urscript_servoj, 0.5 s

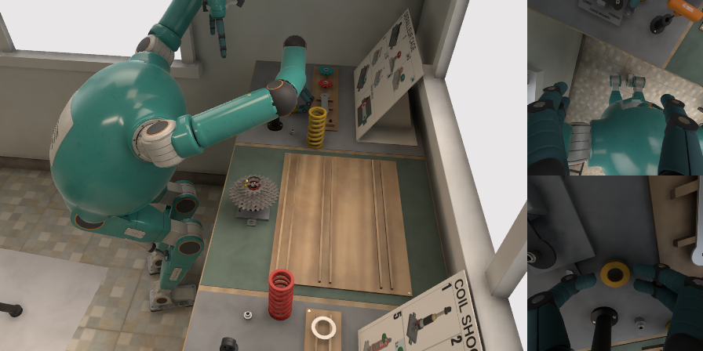R joints 140 35 -88 78 -72 87 -73, 538 46 6, 0 -1 -100, 82 -57 1, 47, tips 0 -33 130, 12 31 131, -12 31 131. L joints 161 68 -63 112 -39 111 4, 313 119 251, 0 0 -100, 0 -100 0, 126, tips 0 75 145, 12 -74 147, -12 -74 147. Torso joints 259. Base. Camera 158 -1207 958, 16 70 -70, 98 -22 0
servoj([2.4478, 0.6051, -1.5406, 1.3688, -1.2544, 1.5127, -1.2741]) # right
rq_move(161) # right
set_thumb([0.000, -0.033, 0.130]) # right
set_index([0.012, 0.031, 0.131]) # right
set_middle([-0.012, 0.031, 0.131]) # right
servoj([2.8068, 1.1840, -1.1007, 1.9583, -0.6867, 1.9349, 0.0782]) # left
rq_move(0) # left
set_thumb([0.000, 0.075, 0.145]) # left
set_index([0.012, -0.074, 0.147]) # left
set_middle([-0.012, -0.074, 0.147]) # left
set_torso([0.259])
set_base([0.000, 0.000, 0.0000])

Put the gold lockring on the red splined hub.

servoj([2.4363, 0.6043, -1.5452, 1.3783, -1.2638, 1.4994, -1.2671]) # right
rq_move(167) # right
set_thumb([0.000, -0.031, 0.130]) # right
set_index([0.012, 0.028, 0.131]) # right
set_middle([-0.012, 0.028, 0.131]) # right
